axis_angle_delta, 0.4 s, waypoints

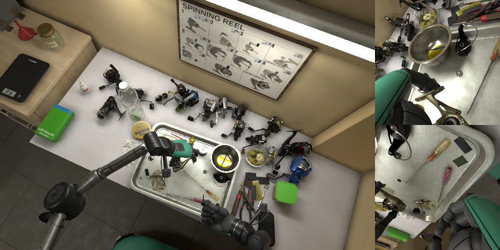R 474 -105 151, 26 96 12, -10 15 -98, 1, tips 18 34 107, 19 55 109, 7 45 63, -10 43 56, -22 42 51. L 598 14 73, -15 1 -99, -59 80 10, 82, tips 16 0 126, 23 -96 126, 6 -98 125, -10 -42 56, -22 -41 51. Base. Camera 399 -78 1039, 34 12 -93, 35 -94 0

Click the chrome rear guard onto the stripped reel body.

right position: 0.0 0.0 0.0; gripper: 0.0; thumb: 0.0 0.6 -0.3; index: 0.2 -0.6 -0.3; middle: 0.0 0.0 0.0; ring: 0.0 0.0 0.0; little: 0.0 0.0 0.0
left position: -1.0 1.4 3.1; rotation: -0.17 -0.04 0.98 17.9; gripper: 6.8; thumb: 0.2 -3.9 -0.1; index: -0.1 2.1 0.1; middle: 0.0 2.2 -0.1; ring: 0.0 0.0 0.1; little: 0.1 0.1 0.1
